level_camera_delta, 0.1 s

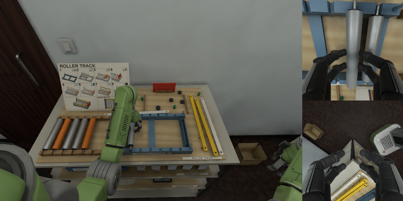R 511 623 216, 0 100 0, -72 0 -70, 34, tips 18 -25 147, 18 24 146, -18 24 146, -18 -24 146. L -104 690 437, 0 100 0, -100 0 -3, 24, tips 18 20 145, 18 -20 146, -18 -20 146, -18 19 146. Base. Head 14 47. Camera 1647, 0 73 68, 100 0 0

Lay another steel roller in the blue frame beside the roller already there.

R500500500500500500500t500500500i500500500m500500500r500500500 L498510502502500500486t500469484i500545471m500544473r500456472 B500500500
